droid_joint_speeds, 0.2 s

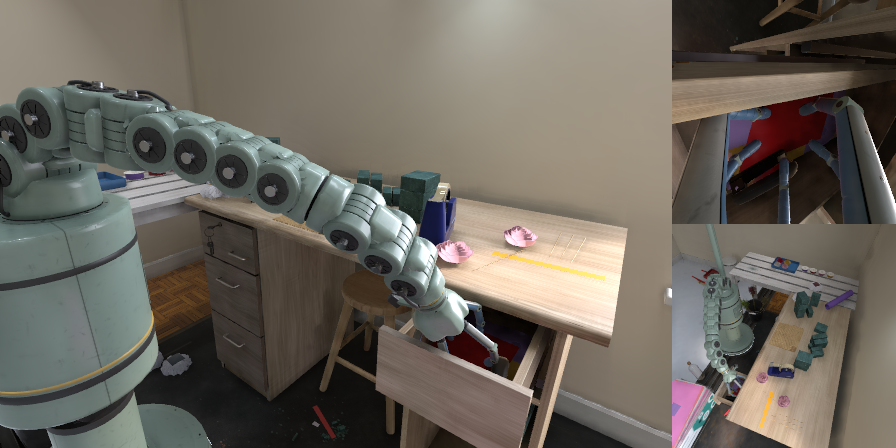R joints 69 33 -3 4 34 15 -29, 476 -612 30, 54 -18 -82, 44 -77 46, 77, tips 0 -42 190, 44 -14 192, 27 37 192, -27 37 191, -41 -13 190. Torso joints 25. Camera -151 -786 523, 74 58 -34, 62 -78 0

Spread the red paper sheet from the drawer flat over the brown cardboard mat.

[0.01, 0.00, 0.00, 0.00, 0.00, 0.00, -0.01, 0.55, 0.000, -0.021, 0.004, 0.000, 0.000, 0.000, 0.000, 0.000, 0.000, 0.000, 0.000, 0.000, -0.012, -0.006, 0.003, -0.001]
